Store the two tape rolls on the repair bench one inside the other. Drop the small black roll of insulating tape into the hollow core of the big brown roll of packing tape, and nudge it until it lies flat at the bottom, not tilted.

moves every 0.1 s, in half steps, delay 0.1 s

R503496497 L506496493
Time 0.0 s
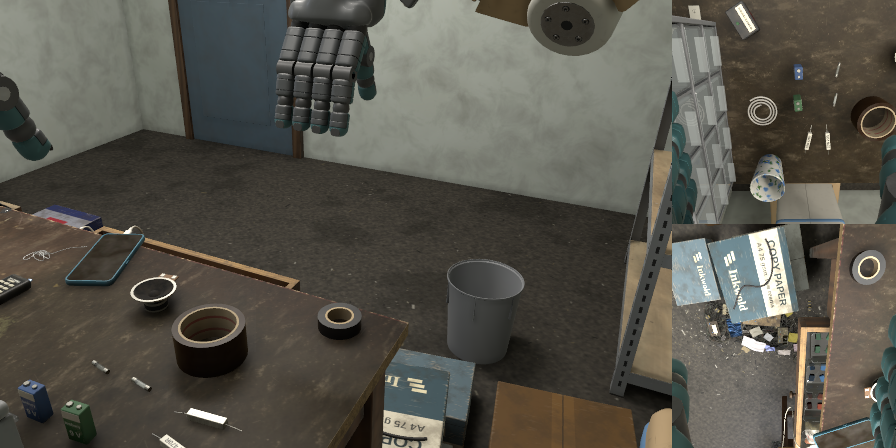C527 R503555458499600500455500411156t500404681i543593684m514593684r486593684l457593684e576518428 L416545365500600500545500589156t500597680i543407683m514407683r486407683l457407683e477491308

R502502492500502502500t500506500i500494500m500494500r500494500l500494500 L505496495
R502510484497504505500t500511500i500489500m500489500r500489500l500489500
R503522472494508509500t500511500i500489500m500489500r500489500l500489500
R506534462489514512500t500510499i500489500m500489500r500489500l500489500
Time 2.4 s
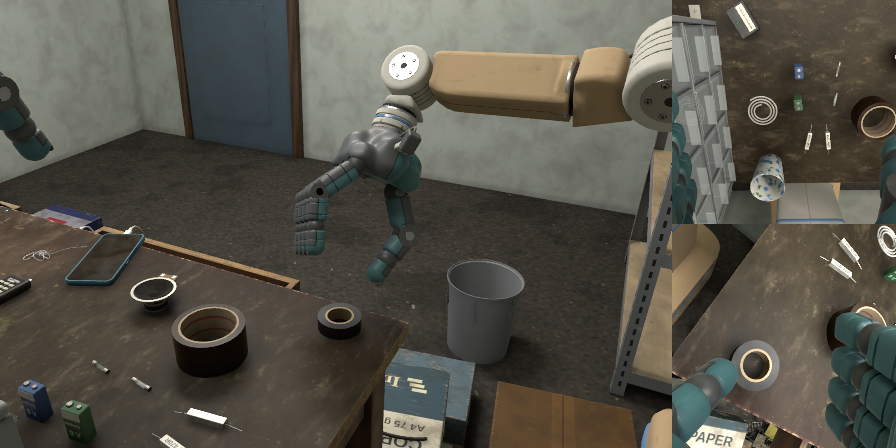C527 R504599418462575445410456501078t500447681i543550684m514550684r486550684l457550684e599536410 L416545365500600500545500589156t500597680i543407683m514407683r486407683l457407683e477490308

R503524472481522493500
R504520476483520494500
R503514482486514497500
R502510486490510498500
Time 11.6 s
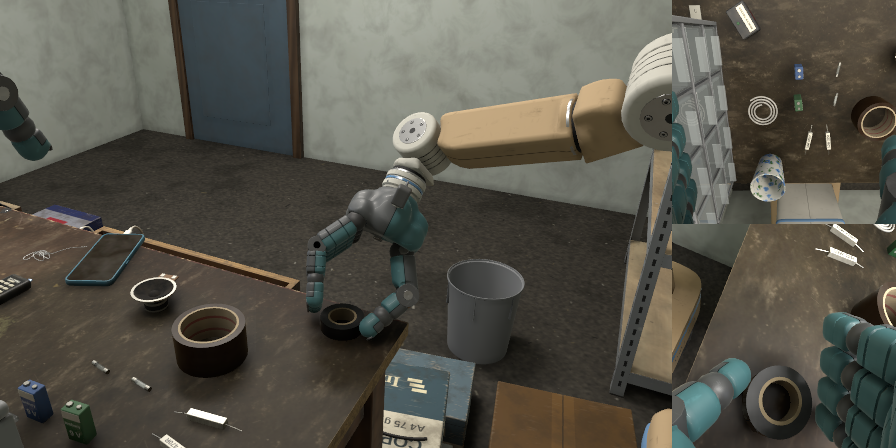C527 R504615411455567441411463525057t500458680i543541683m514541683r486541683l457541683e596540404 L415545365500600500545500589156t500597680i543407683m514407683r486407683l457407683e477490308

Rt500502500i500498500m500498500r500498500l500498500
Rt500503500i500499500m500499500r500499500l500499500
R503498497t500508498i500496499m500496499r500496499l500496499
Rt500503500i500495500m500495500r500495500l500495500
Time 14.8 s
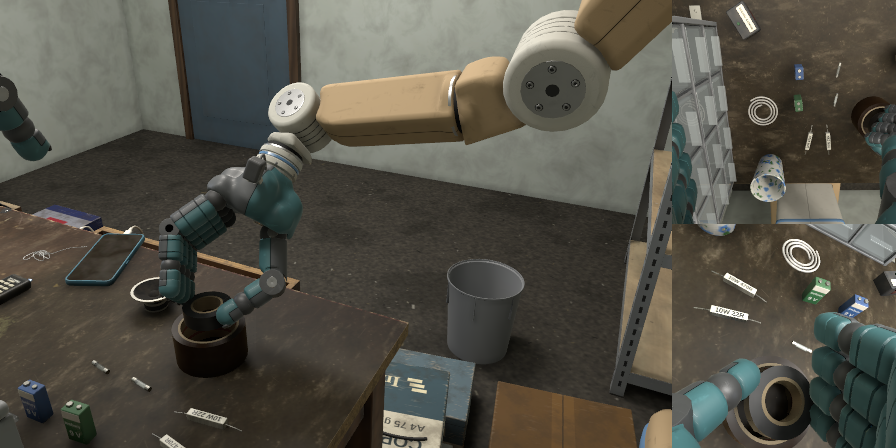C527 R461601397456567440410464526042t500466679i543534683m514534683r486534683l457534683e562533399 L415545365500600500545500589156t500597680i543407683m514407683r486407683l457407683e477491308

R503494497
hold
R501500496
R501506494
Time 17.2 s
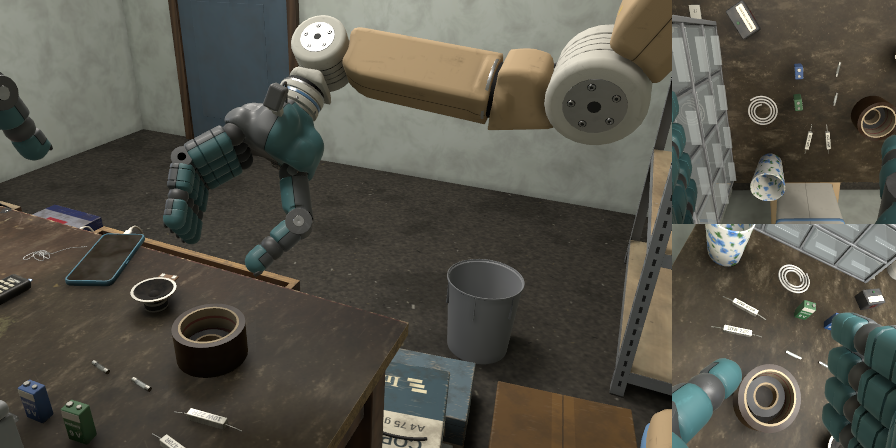C527 R469579398455567441411463526072t500450680i543548683m514548683r486548683l457548683e574537401 L416545365500600500545500589156t500597680i543407683m514407683r486407683l457407683e477490308

hold
hold
hold
hold
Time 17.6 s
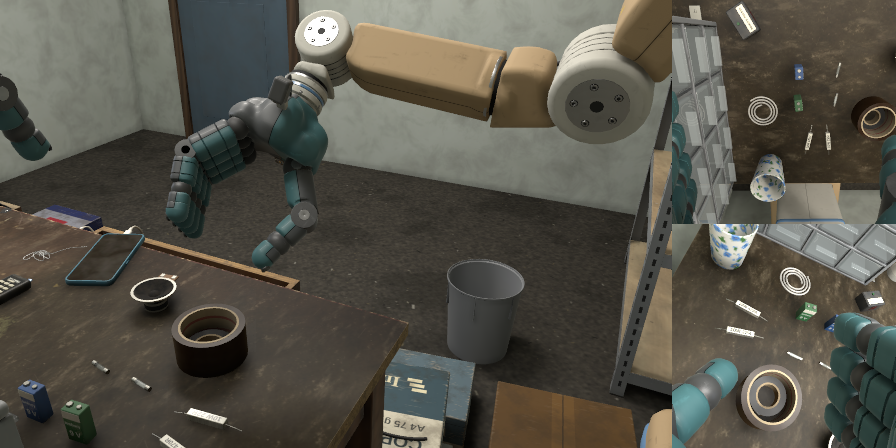C527 R470578398455567441411463526076t500447680i543549683m514549683r486549683l457549683e575537401 L415545365500600500545500589156t500597680i543407683m514407683r486407683l457407683e477490308

hold
hold
hold
hold
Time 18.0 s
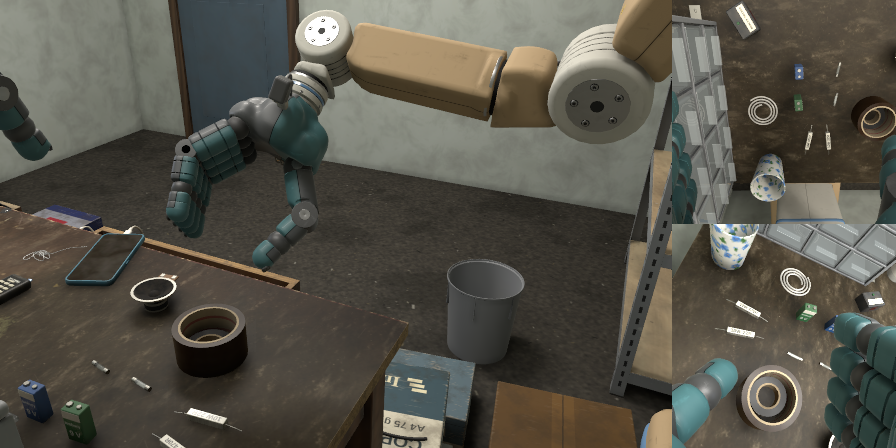C527 R470578398455567440411463526076t500447680i543549683m514549683r486549683l457549683e575537401 L415545365500600500545500589156t500597680i543407683m514407683r486407683l457407683e477490308

hold
hold
hold
hold
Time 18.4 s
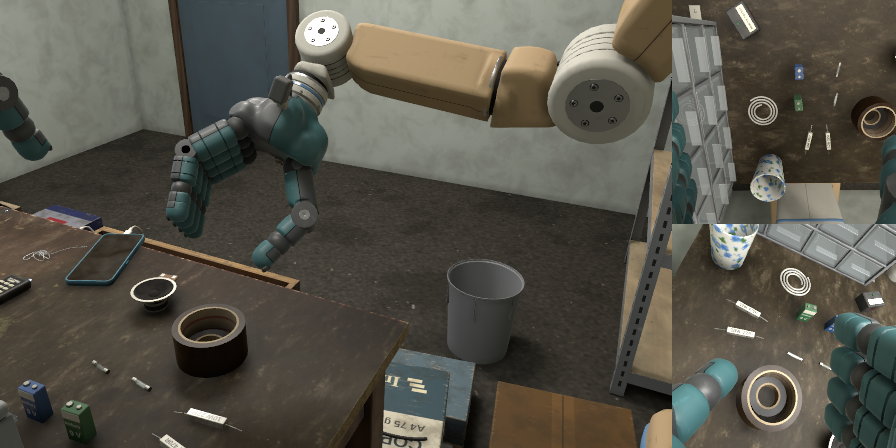C527 R470578398455567440411463526076t500447680i543549683m514549683r486549683l457549683e575537401 L415545365500600500545500589156t500597680i543407683m514407683r486407683l457407683e477490308

hold
hold
hold
hold
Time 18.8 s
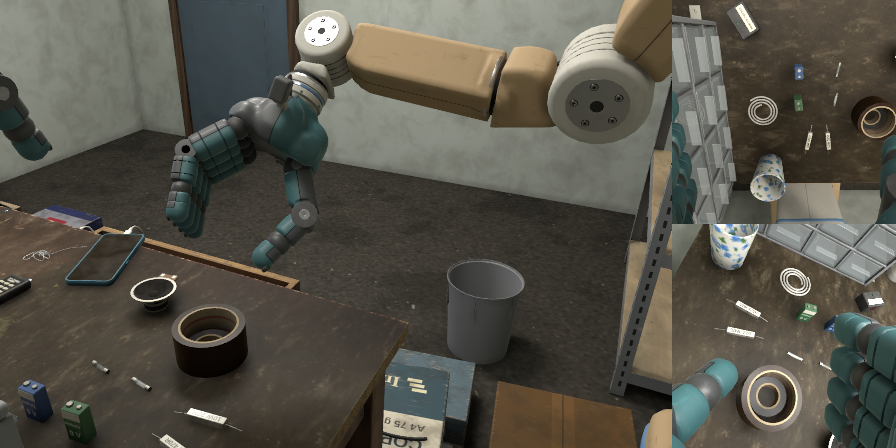C527 R470578398455567440411463526076t500447680i543549683m514549683r486549683l457549683e575537401 L415545365500600500545500589156t500597680i543407683m514407683r486407683l457407683e477490308

done
